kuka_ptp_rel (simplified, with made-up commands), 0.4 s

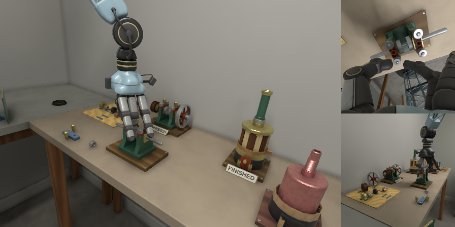R joints -25 33 -44 126 40 36 77, 561 -112 978, 0 -1 -100, -58 -81 1, 23, tips 0 -24 157, 30 122 159, 0 22 160, -30 125 157. Torso joints 568. Base. Camera 68 -464 1253, 87 35 -36, 40 -91 9

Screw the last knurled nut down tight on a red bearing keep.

PTP_REL {A1 4.11, A2 -3.31, A3 8.28, A4 1.16, A5 -13.16, A6 -7.09, A7 -32.34}
GRIP(23.0)
SET_index({index_x 0.0, index_y -1.8, index_z 0.9})
